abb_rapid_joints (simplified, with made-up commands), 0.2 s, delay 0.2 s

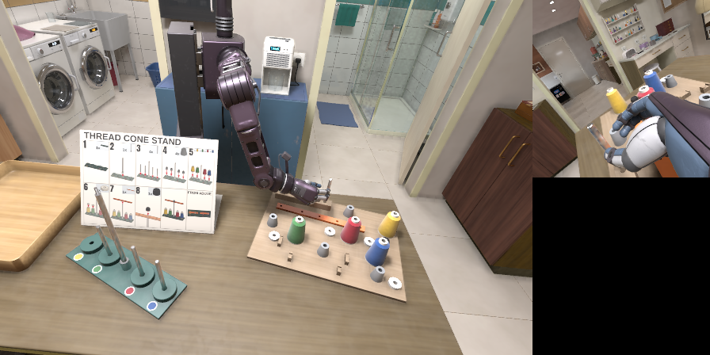R joints 37 104 -108 99 -80 -53 -103, 311 -516 955, 84 38 -37, 41 -91 0, 22, tips 12 22 105, 19 57 105, 5 57 105, -8 34 55, -18 33 50. Torso joints 703. Base. Camera -52 -1137 1516, 21 76 -61, 98 -21 7
MoveAbsJ [36.6,103.5,-108.2,98.8,-80.2,-53.4,-103.3], v10, fine, tool0;
g_MoveTo 22.2;
Set_thumb [12.5,22.0,104.5];
Set_index [19.5,56.8,104.9];
Set_middle [5.2,56.8,105.2];
Set_ring [-8.3,33.6,55.4];
Set_little [-18.0,33.2,49.9];
Set_torso [703.4];
Set_base [0.0,0.0,0.0];

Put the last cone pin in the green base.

MoveAbsJ [37.2,100.5,-106.9,98.4,-77.0,-52.2,-106.8], v80, fine, tool0;
g_MoveTo 22.1;
Set_thumb [12.7,22.5,104.3];
Set_index [19.4,56.8,104.9];
Set_ring [-8.4,34.2,55.2];
Set_little [-17.6,33.4,49.1];
Set_base [0.1,0.0,0.0];
